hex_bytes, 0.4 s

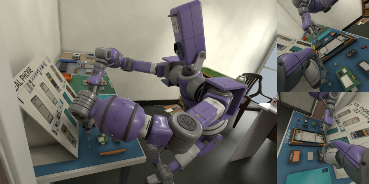R -167 377 699, 4 99 14, -25 14 -96, 0, tips 33 78 94, 29 110 121, 5 40 64, -10 37 59. L -142 424 461, -1 100 3, 34 3 -94, 2, tips 18 -34 106, 19 -58 108, 6 -44 71, -10 -40 62. Base. Camera 442, 7 42 90, 99 -17 0

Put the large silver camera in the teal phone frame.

800800800800800800FFF80080080080080080080080080080080080085A56E7AF8017FC7DFFFF8008008008008008008007FF7DE8008007DE800800800
